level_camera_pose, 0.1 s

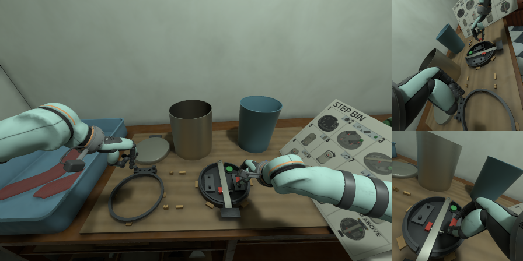R 122 430 330, -41 91 8, 20 0 98, 8, tips 12 25 104, 13 54 105, 5 38 52. L -203 318 301, 0 100 0, -71 0 -71, 0, tips 18 -37 67, 14 -41 105, 5 -36 62. Base. Camera 1333, -3 56 83, 100 5 0
R531608333459591508520500598008t500500500i500500500m500500500 L449580325500600500429500429000t500500500i500500500m500500500 B500500500

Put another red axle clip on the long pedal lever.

R526615334459591503508501600000t501512497i502488496 Lt501500500
